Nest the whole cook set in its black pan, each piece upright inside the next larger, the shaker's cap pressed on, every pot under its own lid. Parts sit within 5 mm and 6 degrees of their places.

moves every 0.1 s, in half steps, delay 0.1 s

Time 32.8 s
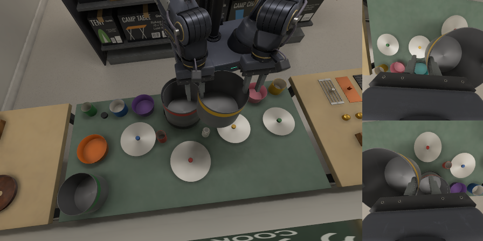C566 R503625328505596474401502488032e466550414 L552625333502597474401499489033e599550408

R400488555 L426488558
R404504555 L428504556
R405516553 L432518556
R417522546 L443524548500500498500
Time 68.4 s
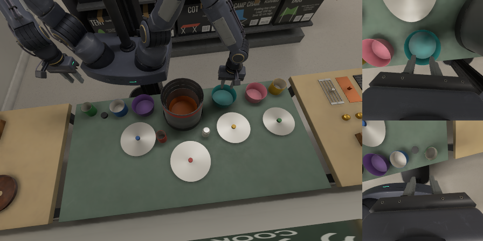C566 R378652366501600500400501507036e345548421 L551680371500600499400500510035e506559384

hold
hold
hold
L500520500502502500540
L500542500502502498540
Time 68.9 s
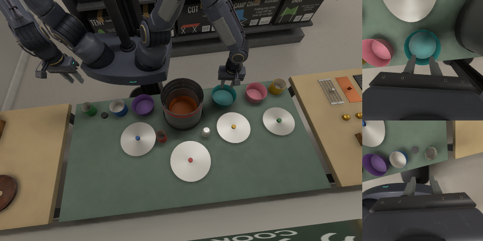C566 R378652366500600500400500507036e345548421 L551682371500600500401500511035e507560383

L500554500500500498540
L498560502500500500540
L498556502500500500540
L498546502500500500540
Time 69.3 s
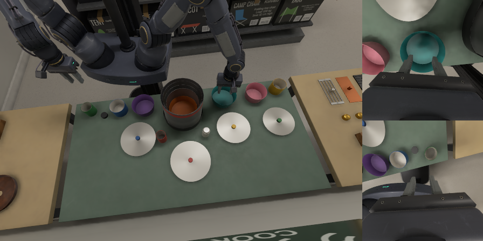C566 R378652366500600500400500507036e345548421 L551695371500600501401500511065e514567376

L498536502500500500527
L498524502
L500512502
hold
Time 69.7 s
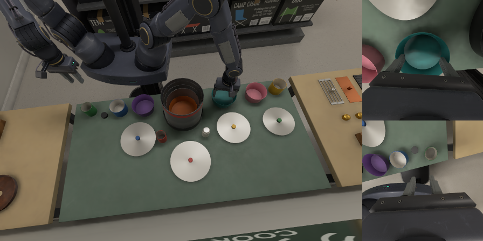C566 R378652366500600500400500507036e345548421 L551701371500600501401500511092e518571374

L498498500
hold
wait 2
L498498502498500500512
hold
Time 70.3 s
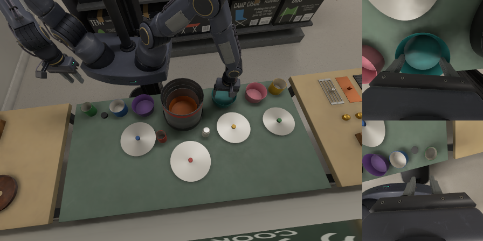C566 R378652366500600500400500507036e345548421 L551701371500600500401500511092e518571375

hold
hold
hold
hold
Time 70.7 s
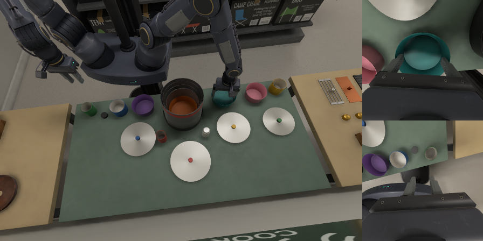C566 R378652366500600500400500507036e345548421 L551701371500600500401500511101e518571375

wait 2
L498474502
L498448500
L496424498
L492406498e441444534
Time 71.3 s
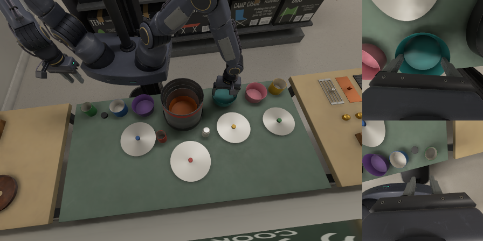C566 R378652366500600500400500507036e345548421 L551693371500600500401500511101e512565378

L488394496
L482394495
L478394493
L472396491
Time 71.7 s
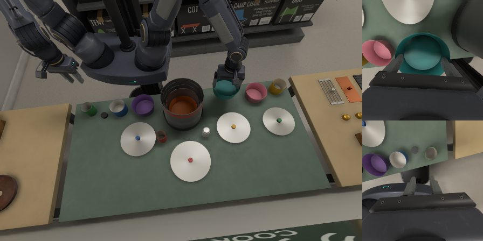C566 R378652366500600500400500507036e345548420 L548671369500600500401500511101e500552394

L462402485
L453406479
L439420474
L425436468
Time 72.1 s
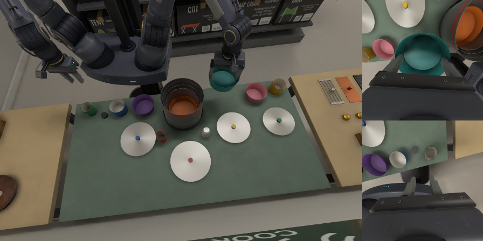C566 R378652366500600500400500507036e345548420 L540650365501600500401501511101e497550420

L413462460
L405486457
L403508455
L407522459
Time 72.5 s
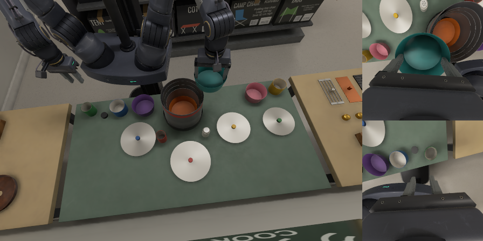C566 R378652366500600500400500507036e345548421 L523643358501600500401501511101e498551425

L421528464
L431530470
L445524478
L462516485
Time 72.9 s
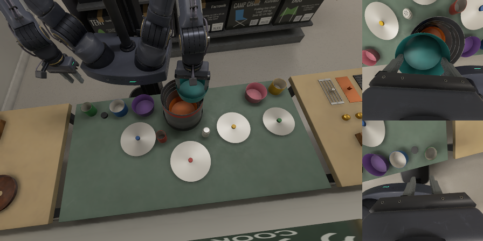C566 R378652366500600500400500507036e345548421 L504650349501600500401501511101e498550415

L480508493
hold
hold
L500498502
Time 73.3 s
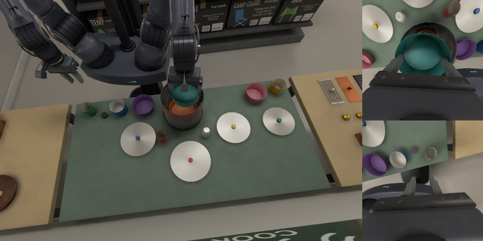C566 R378652366500600500400501507036e345548421 L500651347500600500401500511101e498550413

hold
hold
L484522510
L473548519
L478568515
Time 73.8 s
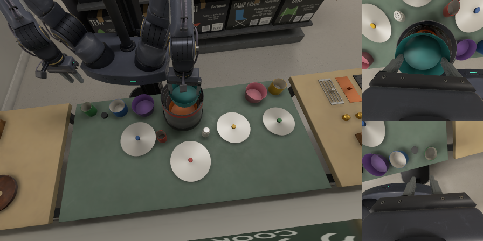C566 R378652366500600500400500507036e345548421 L498655349500600500401500511101e498550412

L492580506
L498586502
L500586502
L500582502
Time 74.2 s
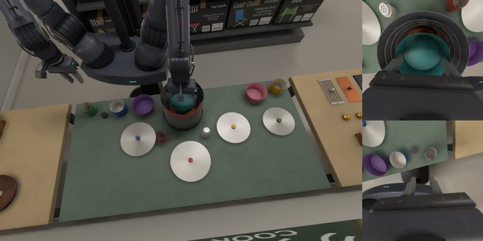C566 R378652366501600500400501507036e345548421 L496673350500600500401500511101e496550398

L500580502
L500568502
L498554502
L498534502500500500500
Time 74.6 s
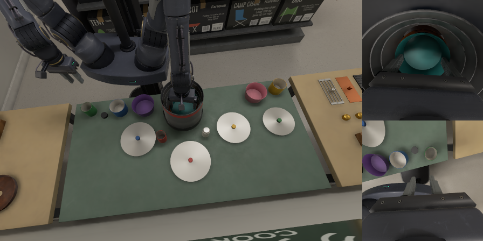C566 R378652366501600500400501507036e345548421 L496690350500600500401500511101e495556377

L500520500
L498506496
L496500492
hold
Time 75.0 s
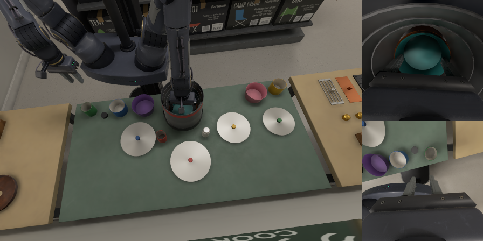C566 R378652366500600500400500507036e345548421 L496694349500600500401500511101e495560370

hold
L500502504
L502506508
hold
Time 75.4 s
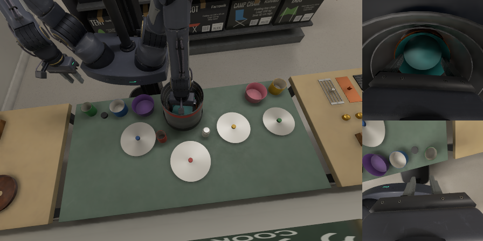C566 R378652366501600500400501507036e345548421 L496695349500600500401500511101e495560369

hold
hold
L500500502500500500490
hold
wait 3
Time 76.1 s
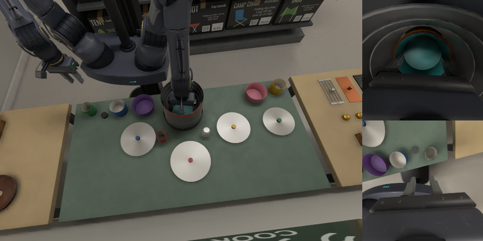C566 R378652366500600500400500507036e345548421 L496695349500600500401500511091e495561369

hold
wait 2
R490512496500500500540 L500476502
R478526491500502500540 L500448502
R468538487500502500540 L498426502
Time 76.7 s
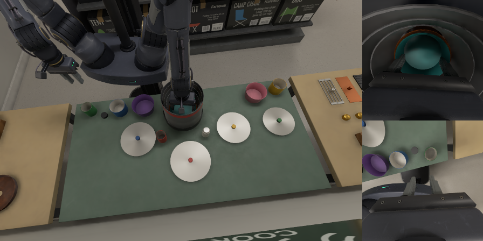C566 R377653365501600500400501507036e346548420 L496693349500600500401500511091e495559371

R462546483500502500540 L498414502
R459552481500502502540 L500408502
R457556479500504502534 L502404502
R457554479 L508406504
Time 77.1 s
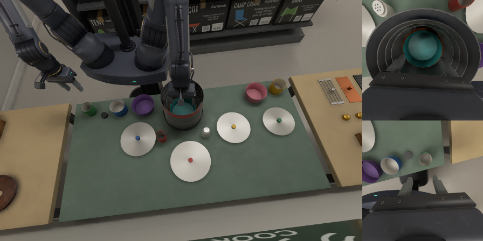C566 R368665361500600501400500509067e356547407 L496672349500600500401500511091e496550398

R459550479498502500500 L518410507
R466542483 L532428511
R472534487 L542450513
R478528489 L542468513
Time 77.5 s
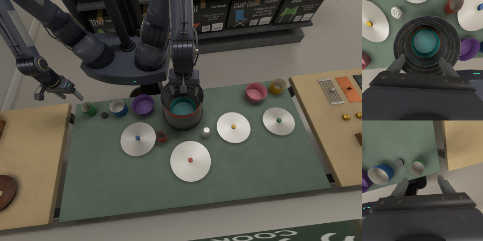C566 R360675356500600500401500510079e358550395 L501655351500600500401500511091e498550415

R482522493 L536482513
R490512496 L520492509
hold
L500498502
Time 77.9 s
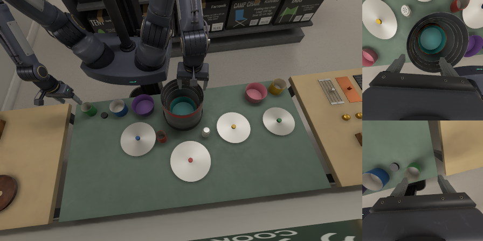C566 R357679354500600500401500510079e358551390 L507652352500600500401500511091e498550417

hold
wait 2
B499503500
B498510502
B496521504
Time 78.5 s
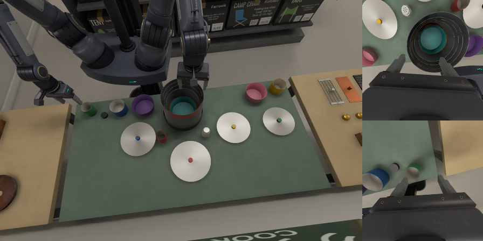C566 R358679355500600500401500510079e360551391 L508652352500600500401500511091e500550418

B493533507
B491543509
B490551510
B489557511
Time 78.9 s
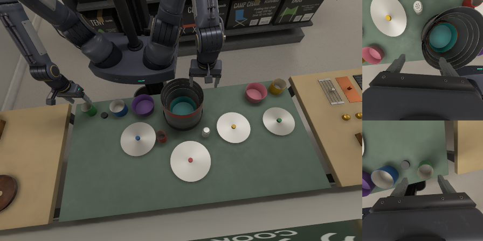C566 R372679355500600500400500508079e373551391 L522652356500600500400500509091e512550420

B487561512
B486562513
B486564513
B488561512
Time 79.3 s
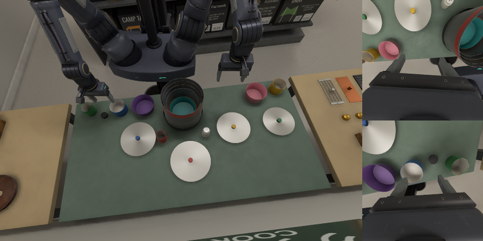C566 R406679356500600500400500504079e408551393 L556652363500600500400500505091e547550429

B489557511
B490551510
B491541508
B493531507
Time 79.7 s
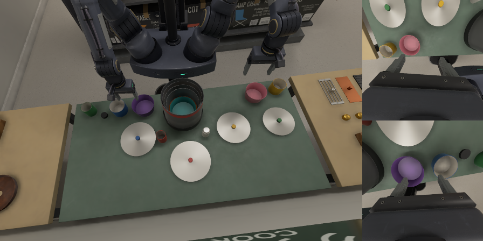C566 R431679358499600500400499501079e428551394 L581652369500600500400500502091e565550433

B496521505
B498511502
hold
hold
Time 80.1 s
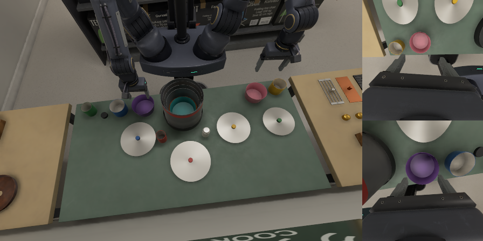C566 R442679359499600500400499500079e439551395 L592652373500600500400500500091e576550437

hold
hold
hold
hold
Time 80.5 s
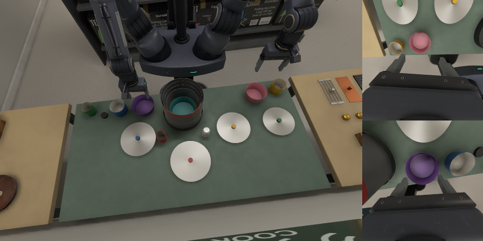C566 R442679359500600500400500500079e439551395 L591652373500600500400500500091e575550436

hold
R498520502
R500542502
R500556502
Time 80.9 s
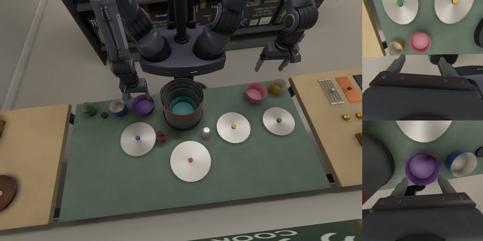C566 R442682359500600500400500500079e439552393 L591652373500600500400500500091e575550436

R498560502
R498558502
R500548502
R500534502
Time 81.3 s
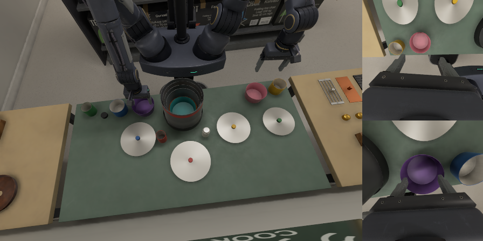C566 R442695359499600500400499500079e442559379 L591652373500600500400500500091e575550437

R500524502
R500512502
hold
hold
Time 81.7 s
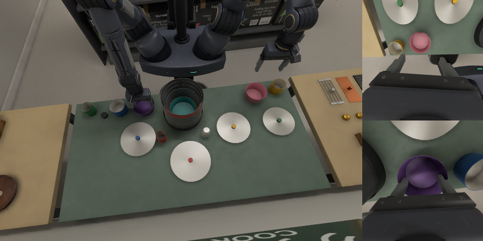C566 R442700359500600500400500500079e442564373 L591652373500600500400500500091e575550437

R498500502500500498512
hold
hold
R500498500
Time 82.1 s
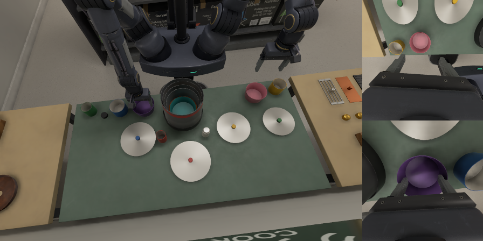C566 R442700359500600500400500500079e441564373 L591652373500600500400500500091e575550437

hold
hold
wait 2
R500476502
R500452502
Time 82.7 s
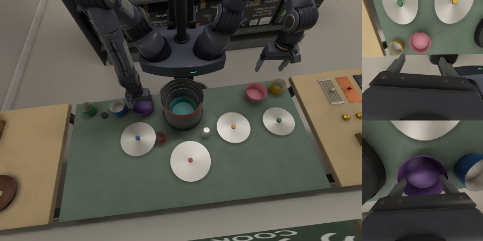C566 R442700359500600500400500500089e441564373 L591652373500600500400500500091e575550437

R500426502
R500410502
R502400500
R506398500500500502500
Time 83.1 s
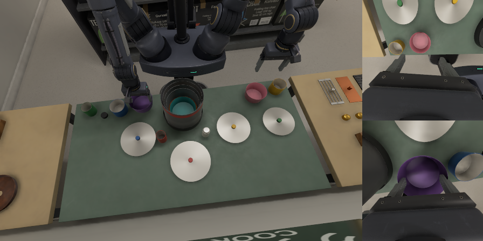C566 R442682359501600500400501500089e438551395 L591652373500600500400500500091e575550437

R512398498
R516400498
R526400493
R538406491
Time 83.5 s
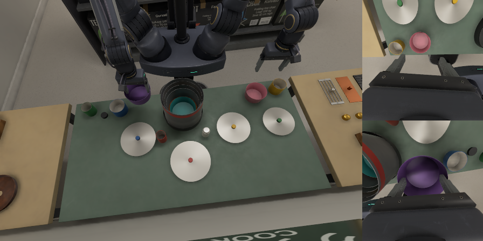C566 R445663359500600500400500499089e432547411 L591652373500600500400500500091e575550436

R556418486
R574432484
R589458479
R595486477
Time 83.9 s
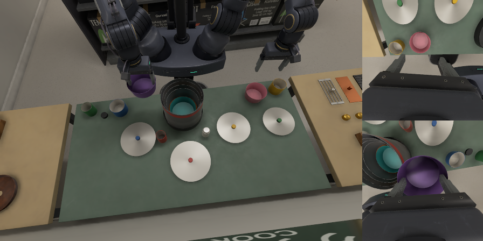C566 R456644356500600500400500500089e429547418 L591652373500600500400500500091e575550436

R595508477
R593520479e583502462
R582528482
R568528486
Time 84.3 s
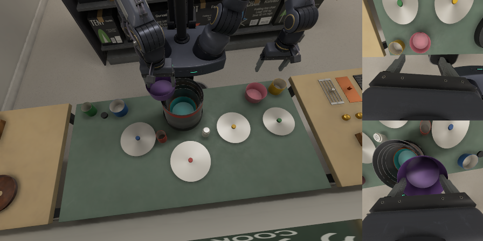C566 R477645351499600500400499500089e445546409 L591652373500600500400500500091e575550437

R552524489
R534516493
R516508498
R502502500
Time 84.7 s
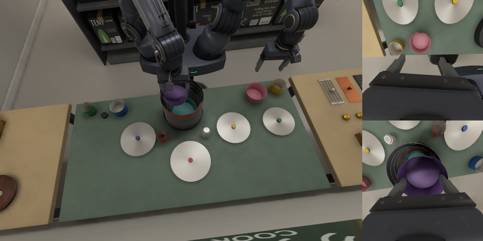C566 R490650348499600500400499500089e456548404 L591652373500600500400500500091e575550437

hold
R498498502
R502502504
R520522511
